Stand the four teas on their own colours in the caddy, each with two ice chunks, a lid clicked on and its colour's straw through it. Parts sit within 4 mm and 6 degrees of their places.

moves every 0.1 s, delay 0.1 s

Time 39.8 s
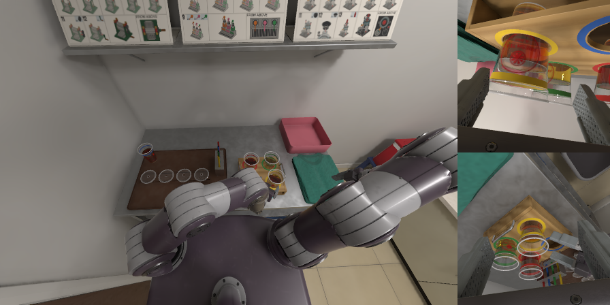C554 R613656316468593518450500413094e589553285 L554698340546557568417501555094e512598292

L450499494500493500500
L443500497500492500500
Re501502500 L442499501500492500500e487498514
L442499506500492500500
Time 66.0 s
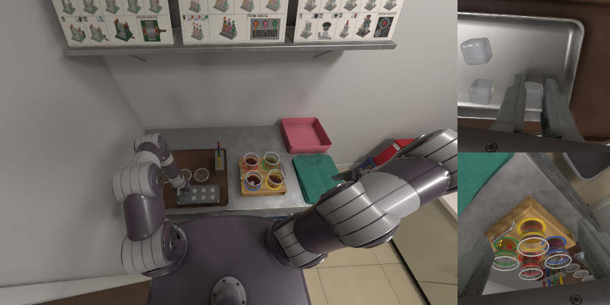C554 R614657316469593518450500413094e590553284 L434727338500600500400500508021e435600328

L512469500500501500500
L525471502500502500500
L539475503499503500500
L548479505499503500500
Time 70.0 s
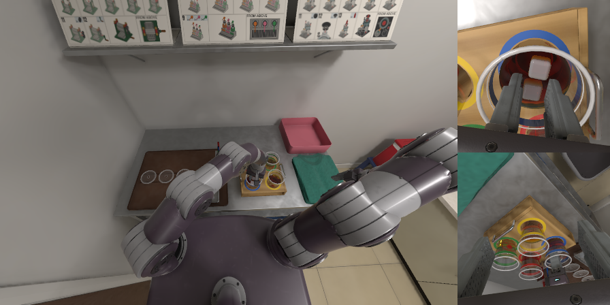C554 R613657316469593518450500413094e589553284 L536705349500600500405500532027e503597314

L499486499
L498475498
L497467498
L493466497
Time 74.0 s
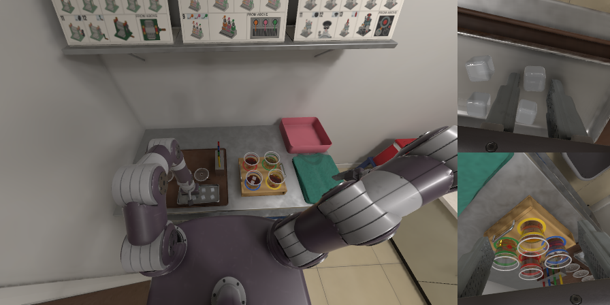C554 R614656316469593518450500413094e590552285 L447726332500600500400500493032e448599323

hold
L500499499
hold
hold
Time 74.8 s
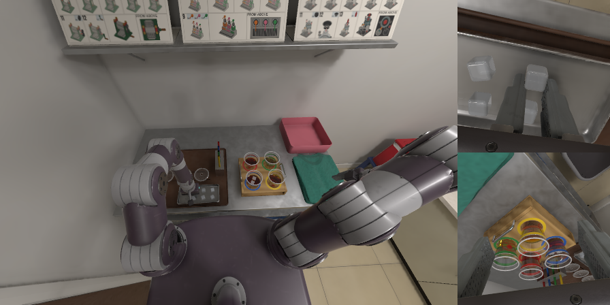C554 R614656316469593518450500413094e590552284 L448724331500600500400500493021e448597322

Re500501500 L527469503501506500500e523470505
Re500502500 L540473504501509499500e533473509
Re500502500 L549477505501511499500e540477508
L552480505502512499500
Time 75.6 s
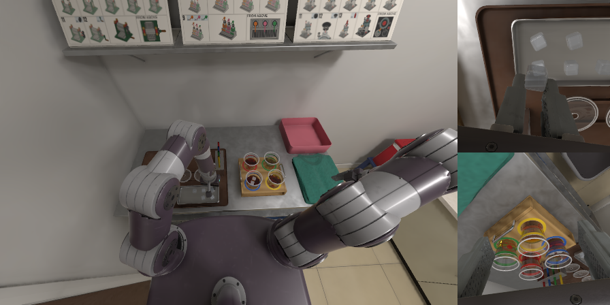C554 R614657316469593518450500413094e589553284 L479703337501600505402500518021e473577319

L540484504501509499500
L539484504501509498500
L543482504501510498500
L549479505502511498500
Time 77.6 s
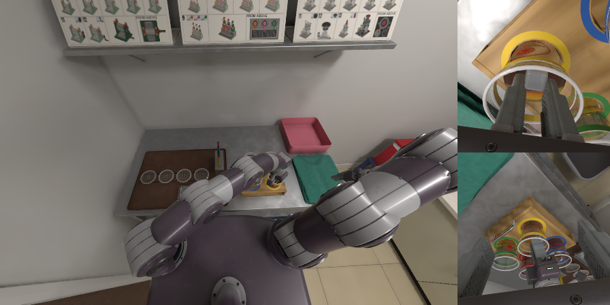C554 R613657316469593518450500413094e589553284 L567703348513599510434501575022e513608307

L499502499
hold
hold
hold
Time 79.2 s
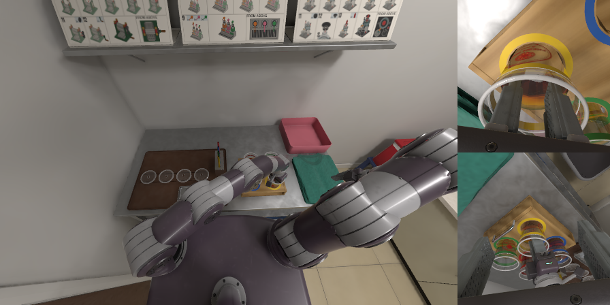C554 R613657316469593518450500413094e589553284 L567705348514598511434501575027e513609307

L498472499
L496465499500499500500
L490465498500498501500
L477475497499495501500
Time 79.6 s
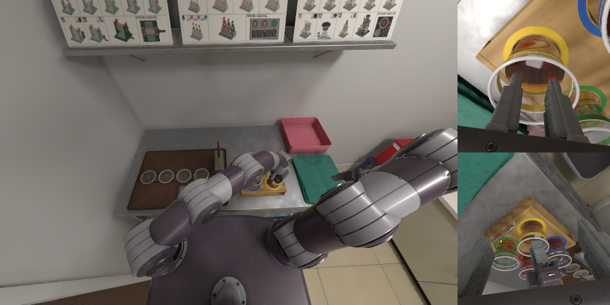C554 R613657316469593518450500413094e589553284 L567696348514598511434501575027e512601307

L463489496498492501500
L452497496498490501500
L445501496498489502500
L442502495497488502500
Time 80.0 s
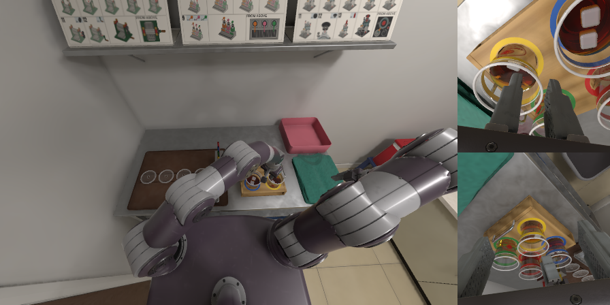C554 R613657316468593518450500413094e589553284 L553690348513599511426502568027e506586308

L442503495497488502500
L442503495497488502500
L442504495498488502500
L442505495498488502500
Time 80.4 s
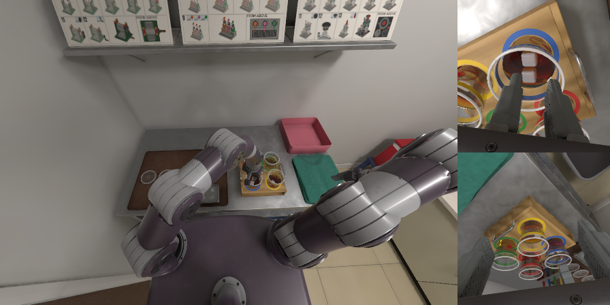C554 R613657316468593518450500413094e589553284 L529691346509599509416503554027e497578310

L443507495498488502505
L443510495497488502500
L443512495497488502500
L443514495498488502500
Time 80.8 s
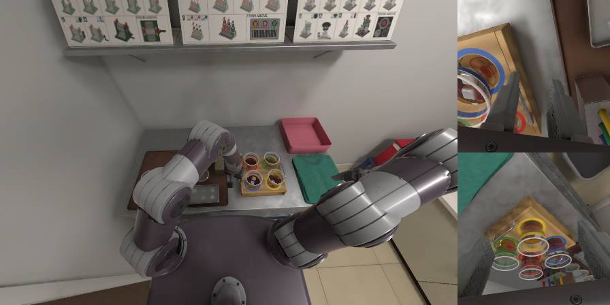C554 R614657316468593518450500413094e589553284 L506694344506600507408503538032e486574314

L444515496498489501500
L444517495498489501500
L444518495498489502500
L444518495498489502500
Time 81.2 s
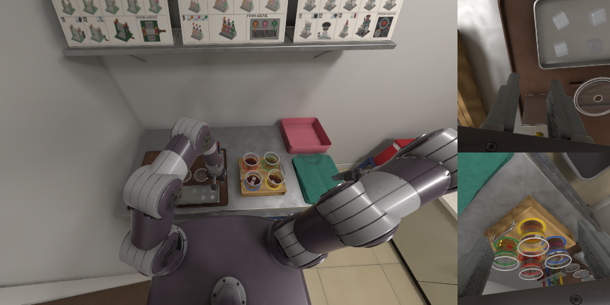C554 R614657316468593518450500413094e589553284 L483701343504600504402503522032e473577320

L445518495498488502500
L445519494498488502500
L448517495499490501500
L457514496499492501500
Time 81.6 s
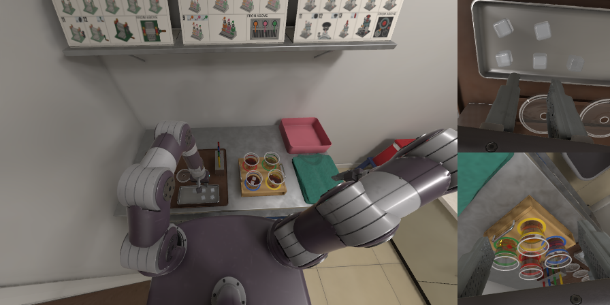C554 R614657316469593518450500413094e590553284 L460708341501600501400501505032e458583325

L468510496499494501500
L482506497500496501500
hold
hold
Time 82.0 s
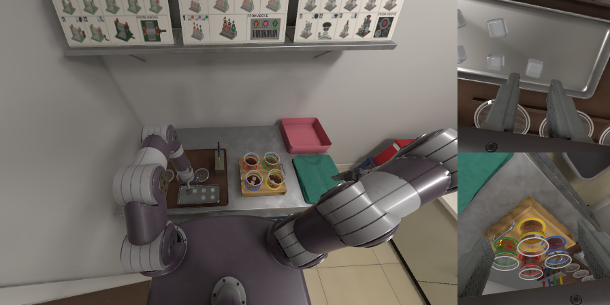C554 R614657316469593518450500413094e590553284 L447713340500600500400500496032e448587327

L499499499
L499500498
L499507497
L500515494
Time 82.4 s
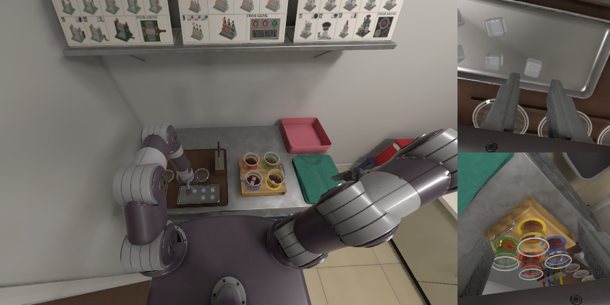C554 R614657316469593518450500413094e590553284 L447713340500600500400500496032e447587327

Re500499500 L500522494e501522499
Re500498500 L500526495e501526496
Re500498500 L500522497e501523495
Re501498500 L499516498e500518495
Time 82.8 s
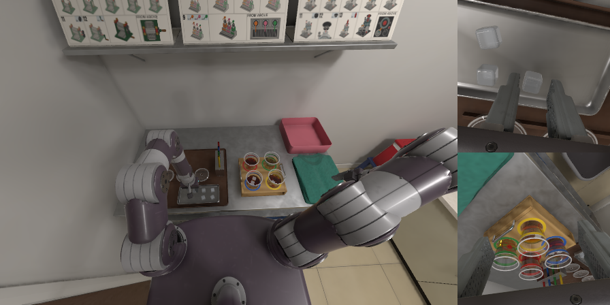C554 R614656316469593518450500413094e590553284 L447722338500600500400500496032e448595327

L499508499
hold
hold
L499499499500500500485
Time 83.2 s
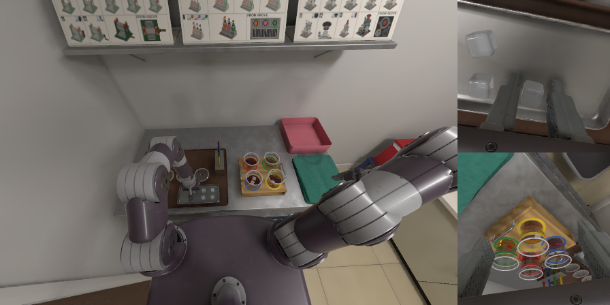C554 R614656316469593518450500413094e590552284 L447726338500600500400500496032e448600326

hold
hold
hold
hold
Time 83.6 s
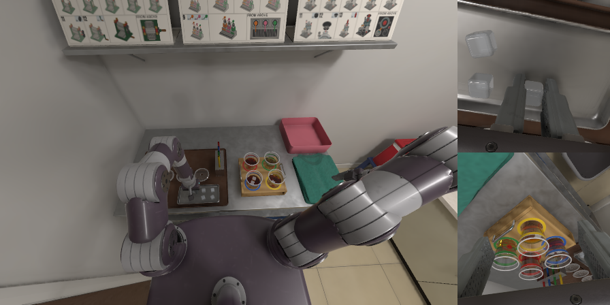C554 R614656316469593518450500413094e590552284 L447726338500600500400500496021e448600326

hold
L500486499
L503473499500501500500
L514467500500503500500
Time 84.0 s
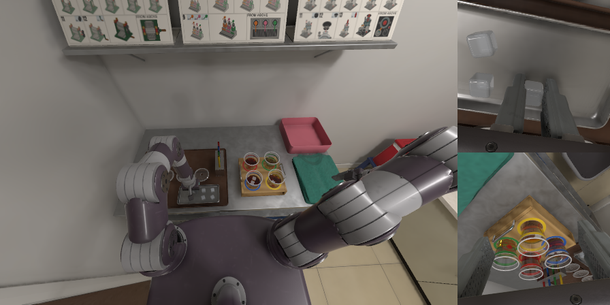C554 R614656316469593518450500413094e590552284 L447724338500600500400500496021e448598325

L528467502501506499500
L541470504501508499500
L549474505501510499500
L551476504502511499500
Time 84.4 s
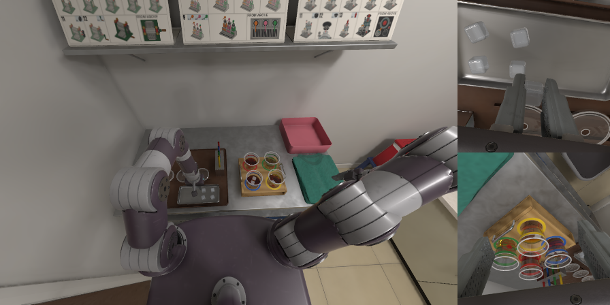C554 R614656316469593518450500413094e590552285 L458711339500600502400500503021e457585322

L552475504502511498500
L553475504502511498500
L553475504502511498500
L552477504501511498500
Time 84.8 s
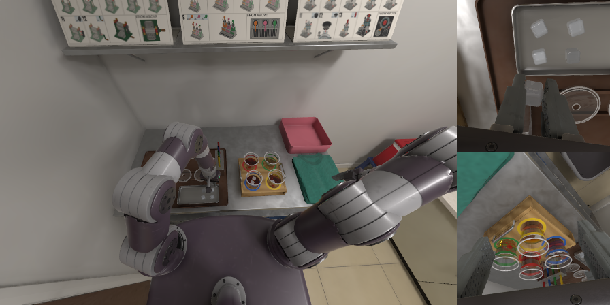C554 R614656316469593518450500413094e590552284 L480701341501600505402501519021e471577317

L553478505501512498500
L555481505502512498500
L556483504502512498500
L557486504502512498500
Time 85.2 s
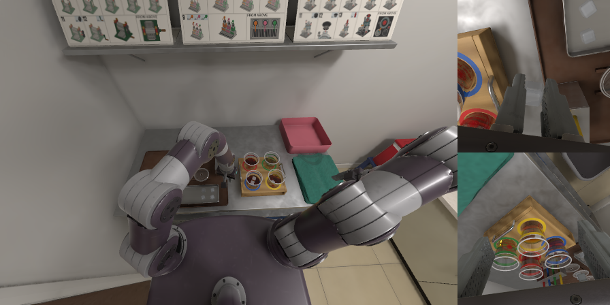C554 R614656316469593518450500413094e590552285 L502692344504600507406501535021e482573311

L556490504502512498500
L557493505502512498500
L557496505502512498500
L557497505503512498500
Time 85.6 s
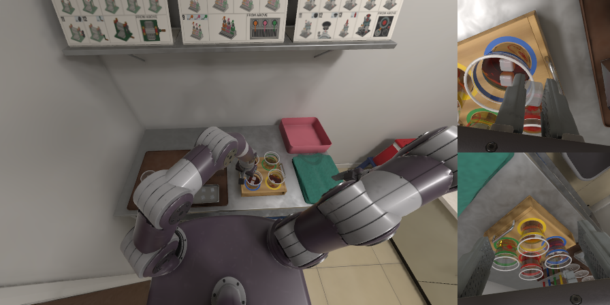C554 R614656316469593518450500413094e590552285 L526688346506599508414501551021e493576309

L557498504503512497500
L557498504502512497500
L556499504502512498500
L550504504503511498500
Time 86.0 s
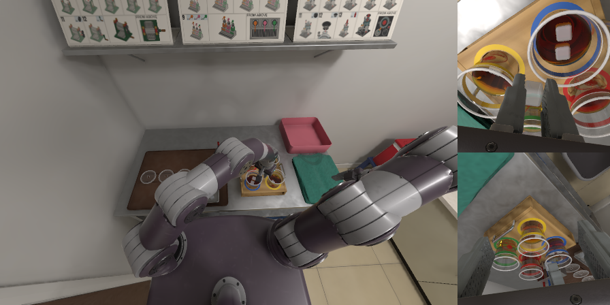C554 R613656316469593518450500413094e589552285 L550687348510599509424501565021e504586307

L542511503502509498500
L527523502502506498500
L513532501
L504533500501501498500
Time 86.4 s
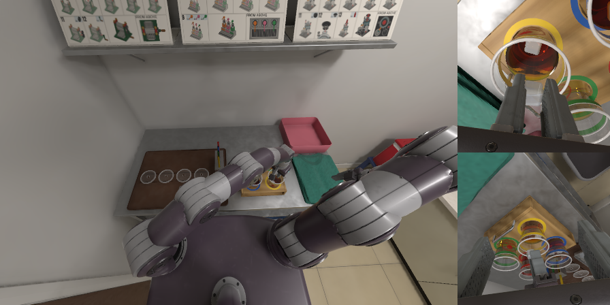C554 R613656316469593518450500413094e589552284 L568693350512599510433501574021e512603307

L501528500500500499510
L500517500500500499506
L500508499
hold
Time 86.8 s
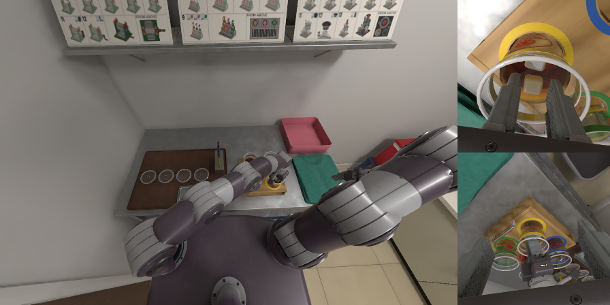C554 R613656316469593518450500413094e589552284 L569704351513599510433501574027e513615307

hold
hold
hold
hold
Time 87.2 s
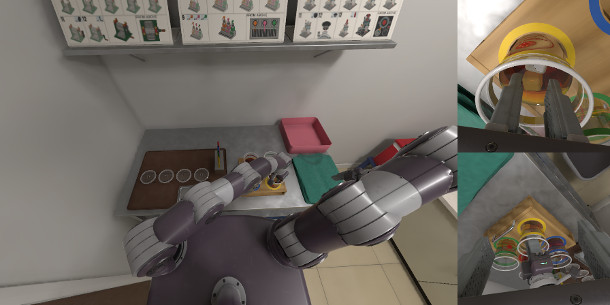C554 R613656316469593518450500413094e589552284 L569705351514599510433502575027e513616307

hold
hold
hold
L498498498
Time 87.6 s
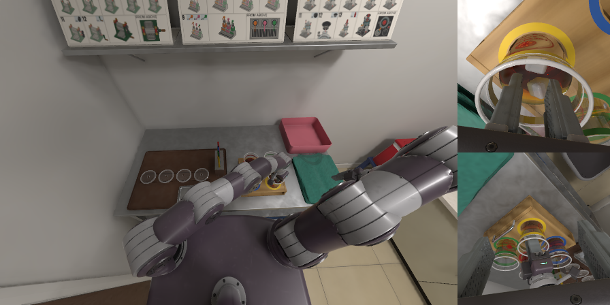C554 R613656316469593518450500413094e589552284 L569705351514599510433502575027e513616307

hold
hold
hold
hold
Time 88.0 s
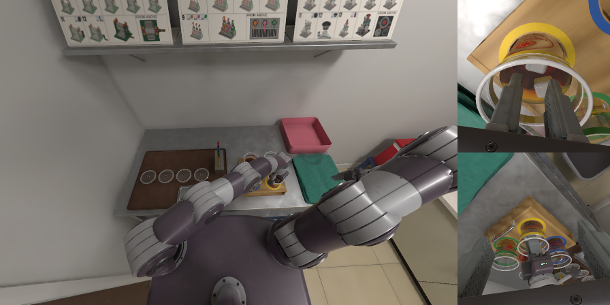C554 R613656316469593518450500413094e589552284 L569705350514599510433502575027e513615307

hold
hold
hold
hold
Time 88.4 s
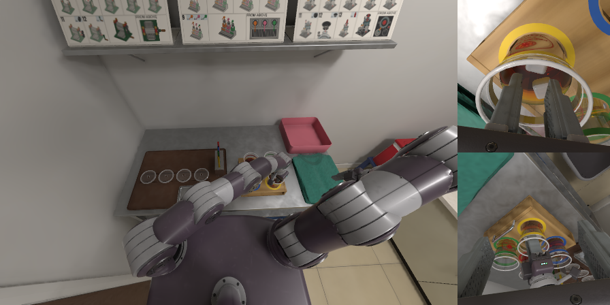C554 R613656316469593518450500413094e589552284 L569705350514599510433502575027e513615307

hold
hold
hold
hold
